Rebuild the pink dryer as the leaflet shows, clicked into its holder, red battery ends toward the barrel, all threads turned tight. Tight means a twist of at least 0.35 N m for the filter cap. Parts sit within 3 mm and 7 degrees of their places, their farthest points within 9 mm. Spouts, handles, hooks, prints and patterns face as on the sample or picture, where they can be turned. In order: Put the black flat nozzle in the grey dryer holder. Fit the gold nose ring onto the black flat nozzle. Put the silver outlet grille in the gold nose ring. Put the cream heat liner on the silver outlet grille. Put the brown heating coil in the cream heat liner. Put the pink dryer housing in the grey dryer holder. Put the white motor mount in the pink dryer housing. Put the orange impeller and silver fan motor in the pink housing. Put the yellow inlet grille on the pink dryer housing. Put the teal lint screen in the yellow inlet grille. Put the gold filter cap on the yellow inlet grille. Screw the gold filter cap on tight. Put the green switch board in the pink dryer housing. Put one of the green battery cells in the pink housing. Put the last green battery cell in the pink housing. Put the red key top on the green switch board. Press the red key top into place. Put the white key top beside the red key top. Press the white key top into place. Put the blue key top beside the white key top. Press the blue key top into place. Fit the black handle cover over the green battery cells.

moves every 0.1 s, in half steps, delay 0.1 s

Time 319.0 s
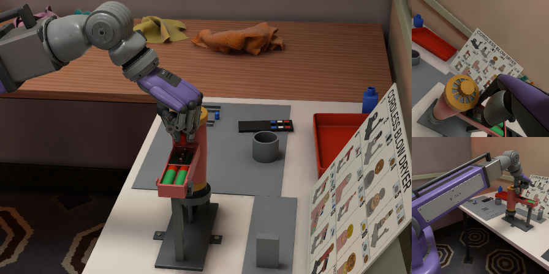C529 R484644513499600500597501474000t515539622i516561622m507533573r492529566l483531559e433601521

R497510499
R499508498t502508497m500500499r499501498
R499508498
R497506499
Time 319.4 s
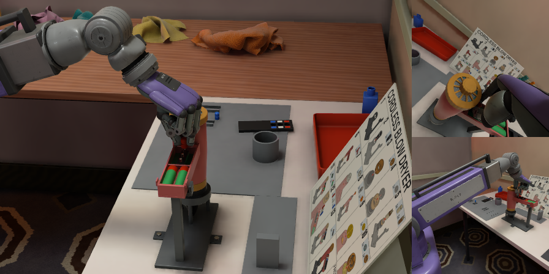C529 R484645513500600500597500474000t516539622i516561622m507533573r492529566l483531558e432603521

R497504499
R499502498
R499502498
R499502498
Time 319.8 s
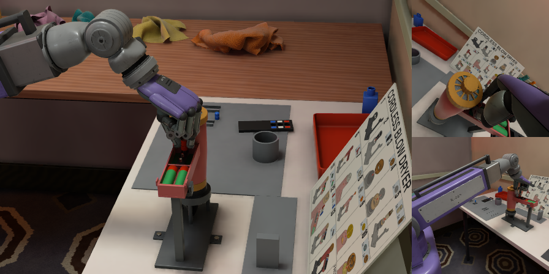C529 R484647513500600500597500474000t516539622i516561622m507533573r492529566l483531558e432604521

R499498498t500507498
hold
hold
hold
